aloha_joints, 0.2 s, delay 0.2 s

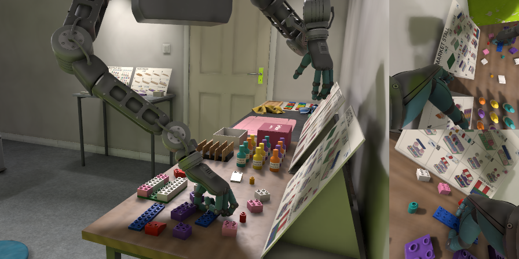R joints 32 26 -85 72 13 -24 41, 442 -57 -4, 1 0 -100, 77 64 1, 23, tips 16 20 106, 17 73 107, 6 44 75, -10 40 66. L joints -18 53 2 139 46 -96 36, 302 305 307, -46 0 -89, -89 0 46, 96, tips 15 12 123, 21 -106 124, 4 -106 125, -13 -107 122. Torso joints 563. Base. Camera 1121 -364 390, -91 34 -22, 34 94 2
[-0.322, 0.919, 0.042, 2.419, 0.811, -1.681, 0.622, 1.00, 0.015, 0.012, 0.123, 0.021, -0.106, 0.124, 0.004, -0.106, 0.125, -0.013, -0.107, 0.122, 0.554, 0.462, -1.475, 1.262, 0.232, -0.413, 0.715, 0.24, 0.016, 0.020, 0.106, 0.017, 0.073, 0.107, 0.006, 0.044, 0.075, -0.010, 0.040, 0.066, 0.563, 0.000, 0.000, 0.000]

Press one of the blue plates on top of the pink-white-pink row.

[-0.323, 0.919, 0.044, 2.420, 0.812, -1.682, 0.622, 1.00, 0.015, 0.012, 0.123, 0.021, -0.106, 0.124, 0.004, -0.106, 0.125, -0.013, -0.107, 0.122, 0.551, 0.462, -1.473, 1.261, 0.228, -0.412, 0.715, 0.01, 0.019, 0.042, 0.099, 0.020, 0.054, 0.099, 0.006, 0.044, 0.070, -0.010, 0.040, 0.062, 0.563, 0.000, 0.000, 0.000]
